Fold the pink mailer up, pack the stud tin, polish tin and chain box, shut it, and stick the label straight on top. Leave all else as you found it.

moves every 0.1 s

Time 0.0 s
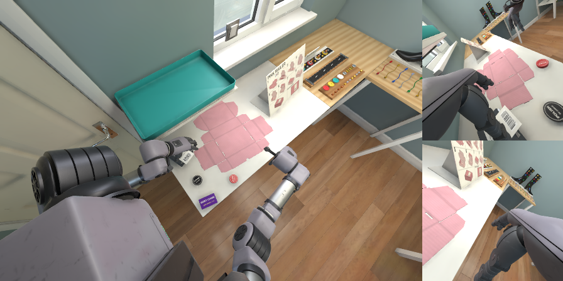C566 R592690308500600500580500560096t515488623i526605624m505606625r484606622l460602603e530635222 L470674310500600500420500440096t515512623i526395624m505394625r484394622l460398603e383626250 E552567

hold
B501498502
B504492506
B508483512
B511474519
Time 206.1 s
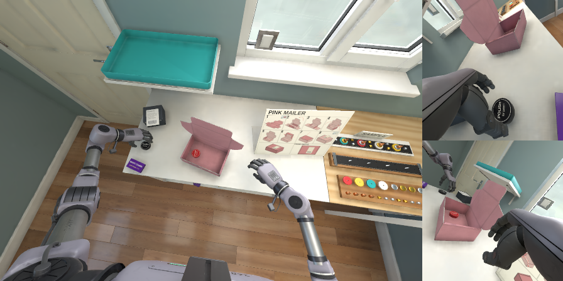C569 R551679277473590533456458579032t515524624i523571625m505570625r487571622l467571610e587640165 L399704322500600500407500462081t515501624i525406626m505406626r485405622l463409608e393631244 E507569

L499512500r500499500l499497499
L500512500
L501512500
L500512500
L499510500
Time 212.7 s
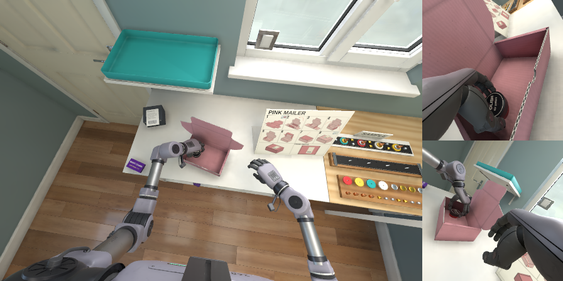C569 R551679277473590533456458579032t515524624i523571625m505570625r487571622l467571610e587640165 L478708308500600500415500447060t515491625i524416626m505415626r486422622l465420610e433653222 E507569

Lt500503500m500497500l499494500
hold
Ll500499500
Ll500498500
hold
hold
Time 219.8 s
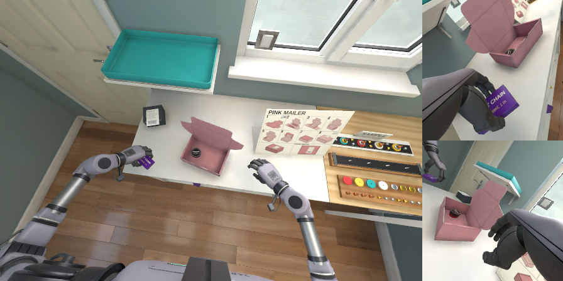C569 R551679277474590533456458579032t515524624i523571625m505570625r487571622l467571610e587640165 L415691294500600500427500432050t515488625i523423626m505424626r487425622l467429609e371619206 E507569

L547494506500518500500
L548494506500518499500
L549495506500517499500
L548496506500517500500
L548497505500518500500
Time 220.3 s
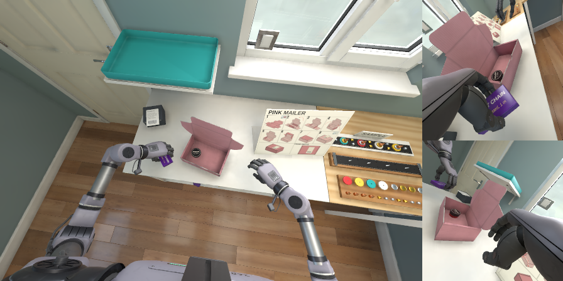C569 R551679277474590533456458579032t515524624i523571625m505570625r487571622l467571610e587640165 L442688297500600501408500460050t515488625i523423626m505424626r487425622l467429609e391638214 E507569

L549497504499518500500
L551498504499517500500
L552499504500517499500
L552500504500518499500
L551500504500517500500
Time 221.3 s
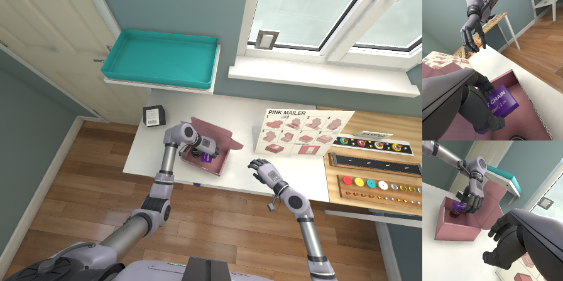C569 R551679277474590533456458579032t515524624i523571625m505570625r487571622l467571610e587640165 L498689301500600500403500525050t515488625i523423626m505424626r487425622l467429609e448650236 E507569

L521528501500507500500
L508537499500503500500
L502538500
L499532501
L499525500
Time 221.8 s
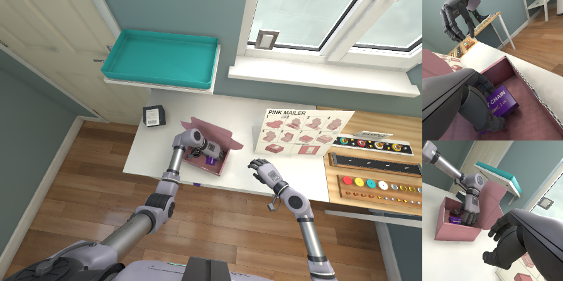C569 R551679277473590533456458579032t515524624i523571625m505570625r487571622l467571610e587640165 L501708301499600500404500529050t515488625i523423626m505424626r487425622l467429609e452649239 E507569

L500518500
L500512500
hold
L499501500
L500500500
hold
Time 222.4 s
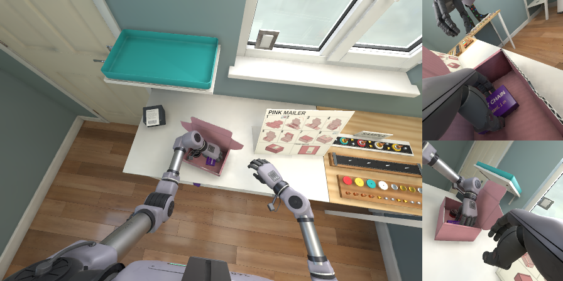C569 R551679277473590533456458579032t515524624i523571625m505570625r487571622l467571610e587640165 L501712301500600500404500529050t515488625i523423626m505424626r487425622l467429609e452648239 E507569

Lt500486498i500508499m500504499
L500500500t500495500i500503500m500501500r500501500
Lt500501500i500499500m500499500r500499500
Ll500499500
Li500499500m500499500r500499500l500498500
Lt501500500i500499500m500499500r500499500
Lt500502500i500497500m500497500r500497500l499496500
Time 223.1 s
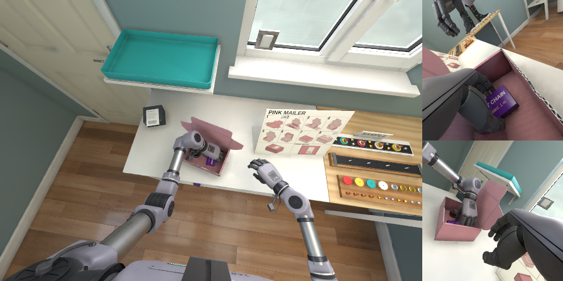C569 R551679277473590533456458579032t515524624i523571625m505570625r487571622l467571610e587640165 L501712301500600500404500529054t515490625i523421626m505422626r487424622l467428609e452648239 E507569

Lt500506500i501493500m500492500r499492500l498492500
Lt500505500r499491500l498489500
Lt500501500l498490500
Lt500498500i500499500
hold
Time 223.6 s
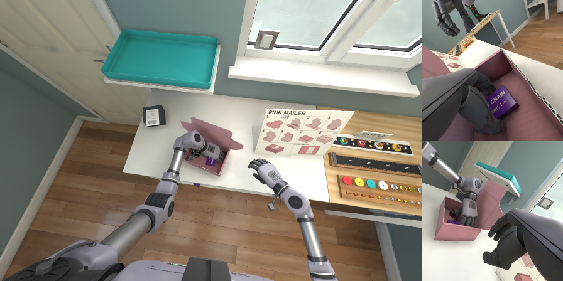C569 R551679277473590533456458579032t515524624i523571625m505570625r487571622l467571610e587640165 L501712301500600500404500529064t515493625i524414626m505414626r486414622l464414609e452648239 E507569

hold
hold
L500490500t500498500i500502500m500504500r500503500l501503500
L500478500t500496500i500504500m500505500r500505500l501505500
L500468500m500505500
L500462500t500497500i500504500m500504500r500504500l501503500
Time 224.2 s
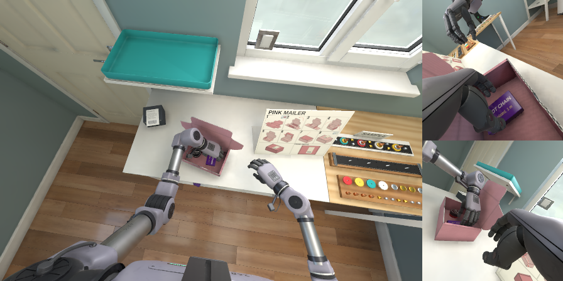C569 R551679277473590533456458579032t515524624i523571625m505570625r487571622l467571610e587640165 L501704301500600501404499529057t515490625i524417626m505419626r486418622l465419609e452649238 E507569

L498459501499499500500t500497500i500504500
L494460502499497500500t500497500
L481469505500492500500t500495499m500502499
L468480507500486500500t500500499m500500499
L461488508499483500500t500499500
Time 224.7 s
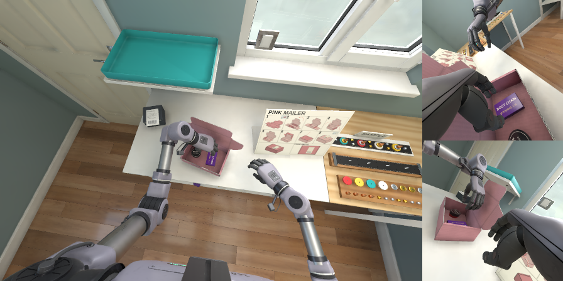C569 R551679277473590533456458579032t515524624i523571625m505570625r487571622l467571610e587640165 L491685303500600500401500514049t515486624i523421626m505422625r486420622l465420610e446650237 E507569

L460493509500483500500t500501500m500499500
L460494509500482499500
L462495506500483499500
L463495501501483498500
L468495494503484496500
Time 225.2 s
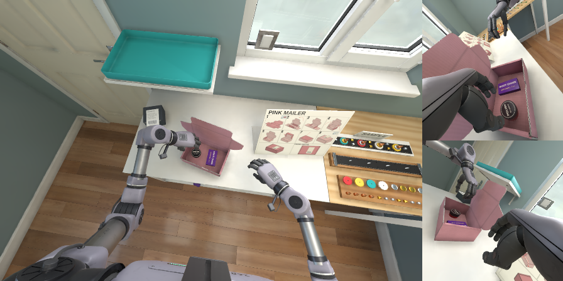C569 R551679277473590533456458579032t515524624i523571625m505570625r487571622l467571610e587640165 L471681306503600502402503481050t515486624i523421626m505421625r486420622l465420610e424650232 E507569

L473495487504484493500
L478495481505485492500
L481494478505486491500
L483494476506487490500
L484494475506487490500
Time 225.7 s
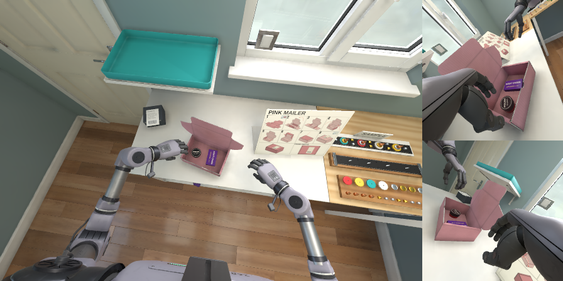C569 R551679277473590533456458579032t515524624i523571625m505570625r487571622l467571610e587640165 L460677295517598514413522456050t515486624i523421626m505421625r486420622l465420610e401644211 E507569

L484495474506487490500
L484495474506487490500
L484495474506487489500
L485495475506487489500
L485495475506487490500
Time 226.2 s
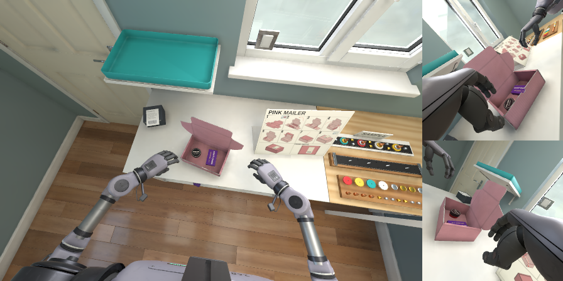C569 R551679277473590533456458579032t515524624i523571625m505570625r487571622l467571610e587640165 L452674282531590529432543440050t515486624i523421626m505421625r486420622l465420610e384629188 E507569

L487497479505488493500
L489499484504491495500
L494500493503496497500
hold
L500501500
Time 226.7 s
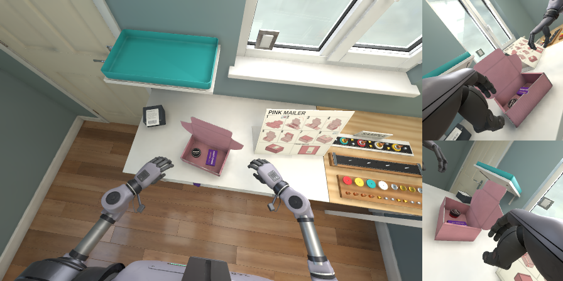C569 R551679277473590533456458579032t515524624i523571625m505570625r487571622l467571610e587640165 L448673277534586537442550436050t515486624i523421626m505421625r486420622l465420610e386624175 E507569

hold
B500501499
B503507494
B510518484
B517531472
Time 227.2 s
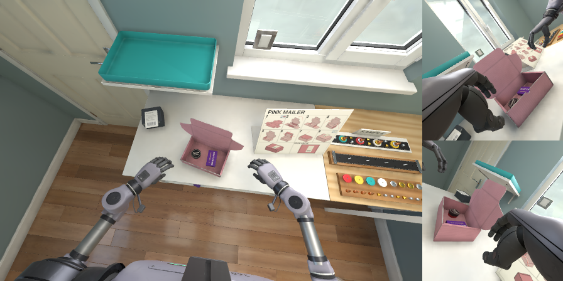C569 R553676283474590533456458579032t515524624i523571625m505570625r487571622l467571610e590637171 L450670283534586537442550436050t515486624i523421626m505421625r486420622l465420610e389621180 E507569

B522542462
B526549455
B528552452
B527551453
B525546458
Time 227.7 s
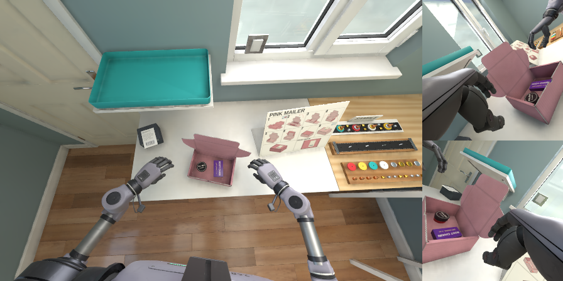C569 R548677280474590534457458580032t515524624i523571625m505570625r487571622l467571610e586638167 L446671281534586537441550437050t515486624i523421626m505421625r486420622l465420610e385622177 E507569

B521539464
B515529473
B509516484
hold
L503500499500499500500
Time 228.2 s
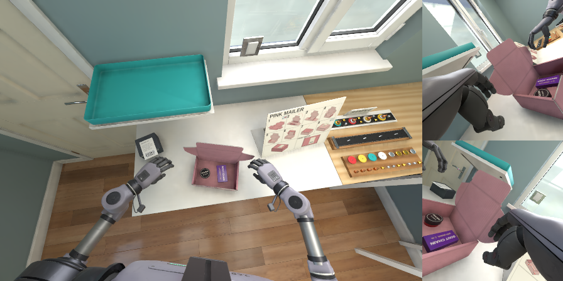C568 R550677281473590533456458579032t515524624i523571625m505570625r487571622l467571610e586638169 L448671280534586537442550436050t515486624i523421626m505421625r486420622l465420610e385622178 E507569

hold
L499500500
hold
hold
Rt499498500i501506500m500505500r500505500l499505500
Ri501515501m500511501r499513501
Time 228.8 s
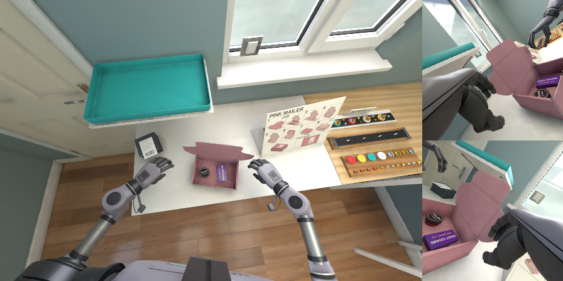C569 R550677281473590533456458579033t515523624i523572625m505571625r487572622l467572610e586638169 L447671280533586537442550436050t515486624i523421626m505421625r486420622l465420610e385622178 E507569

Ri501515501m500515503r499514501l497512499
Rt500499500i501515500m500515502r499514501l497512498
Ri501515498m500515500r499515499l497512498
Ri501515498m500515500r499515499l497512497
Ri501515497m500515499r499515498l497512496
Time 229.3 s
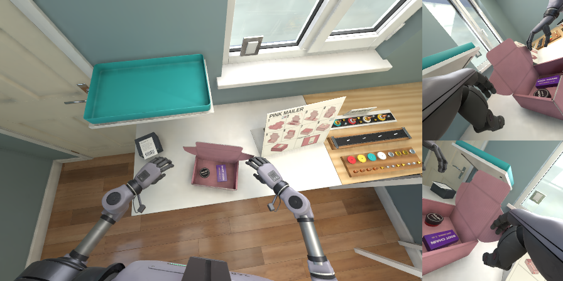C569 R550677281473590533456458579060t515521624i525597625m505595627r485596622l463590607e586638169 L447671280533586537442550436050t515486624i523421626m505421625r486420622l465420610e385622178 E507569

Ri501514496m500515498r499515497l497512495
Ri501514495m500515497r499515496l498511494
Ri501514494m500515496r499514495l498511494
Ri501513493m500515495r499514494l498511493
Ri501510494m500515494r499514493l498510493
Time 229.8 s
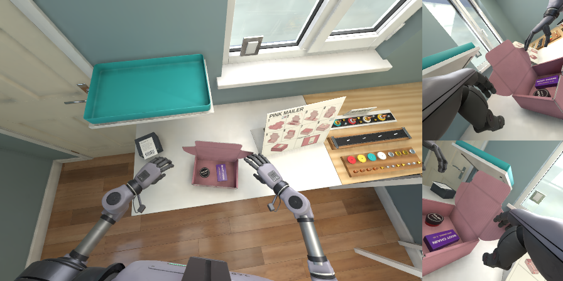C569 R550677281473590533456458579083t515521624i527620617m505619623r483617617l459609598e586638169 L447671280533586537442550436050t515486624i523421626m505421625r486420622l465420610e385622178 E507569

Ri501509494m500514493r499513492l498507494
Ri501510493m500514492r499513491l499506495
Ri501509493m500514491r499512491l499505495
Ri501507494r499512490l499505495
R500497500501500500500t500498500i501505495m500507496r499511489l499503496 L500500500501500500500t500502500i500498500m500498500r500498500l500498500
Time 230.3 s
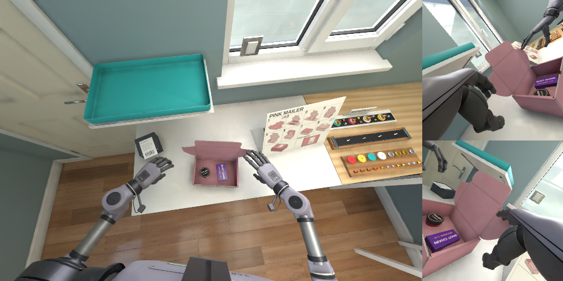C569 R550677281473590533456458579096t514521624i529634607m505641611r481637603l457618590e586638169 L447671280533586537442550436050t515486624i523421626m505421625r486420622l465420610e385622178 E507569

R498487498503499501500t500496500i501506494m500505497r499506494 L501500501504502502500t500505500i501494500m500494500r499494500l499495500
R496475494507497503500t499495500i501506493m500505497r500502499l499503496 L502501501507505503500t500509500i501491500m500491500r499491500l499494500
R495463492510496504500t499496500i501506493m500505496r500499503 L503501502510507504500t500508500i501492500m500492500r499492500l499493499
R492455493512495505500m500505496r500500502 L503502502513508506500
R485457501512495504500t500498500m500504496r500502499l499503496 L503502502514509506500
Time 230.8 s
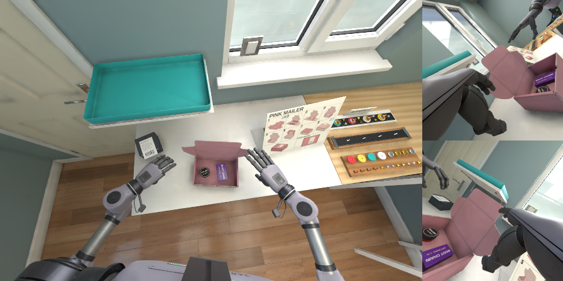C569 R547661278466583544454445570096t514516624i530643598m505650605r480643599l456620588e591633164 L449671281532582547433555450069t515495624i524411626m505411625r485411622l463412609e390625176 E507569

R478463512511496504500m500504496l499503496 L502501502514509506500l500499500
R471477525507498503500 L501501503514509506500
R468491533t500499500m500501499l499503496 L502502503514509506500
R472498531l499503496 L503502503514509506500
R480499523l499503496 L503502503514509507500
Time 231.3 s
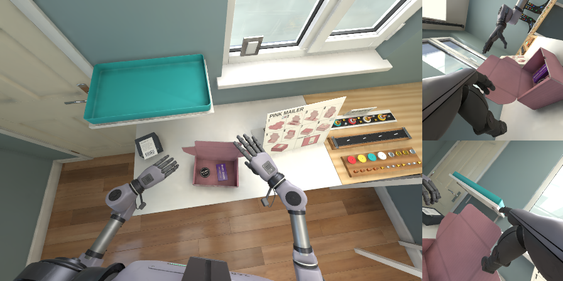C568 R533650291462577551454436562096t514515624i530643597m505653602r480645597l456622585e574645176 L450671283533571562421556478070t515496624i524411626m505411625r485410622l463411609e395629176 E507569

R491500512 L503502502513509506500
Rt500499500 L503502502513509506500
R500501500 L503502502514509506500
L503502503514509506500
L502502503513509506500
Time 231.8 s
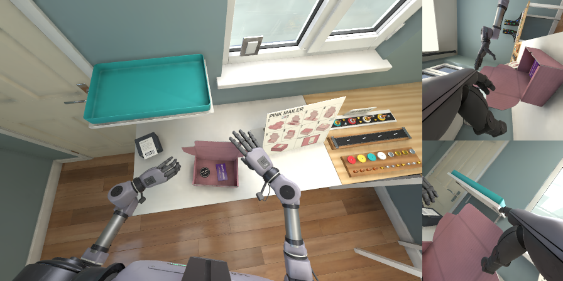C569 R530650294462577551454436562096t514513624i530643597m505653602r480645597l455624583e569647180 L452672285537557574413549506070t515496624i524411626m505411625r485410622l463411609e398632180 E507569

Rt500499500 L502502504513509506500
L502502503513509506500
Rt499493499 L502502503514509506500
Rt499495500 L502502503514509506500
L503502504514509506500
